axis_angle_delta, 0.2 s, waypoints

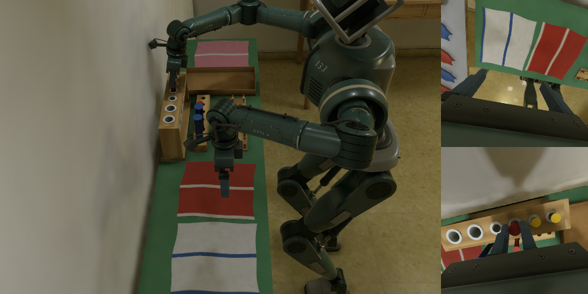R 607 -189 203, 21 1 -98, 1 -100 -1, 23. L 394 367 301, 0 0 -100, 0 -100 0, 110. Base. Camera 346 1184 1195, 5 -72 -69, -100 -3 -4

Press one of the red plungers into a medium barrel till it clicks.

right position: 0.0 0.0 -0.6; gripper: 1.5
base: 0.0 0.0 0.0
